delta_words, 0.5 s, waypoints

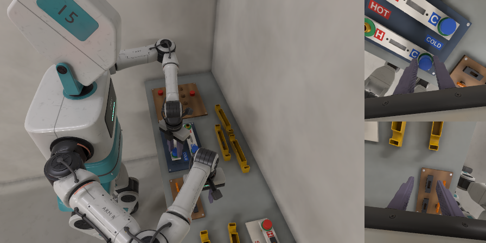R 59 883 434, 0 100 0, -98 0 -22, 53. L -44 931 694, 0 100 0, 78 0 -63, 37. Base. Camera 991, -1 73 68, 100 2 0

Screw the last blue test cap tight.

R right 0 cw 1 L right 0 ccw 67 B501500500
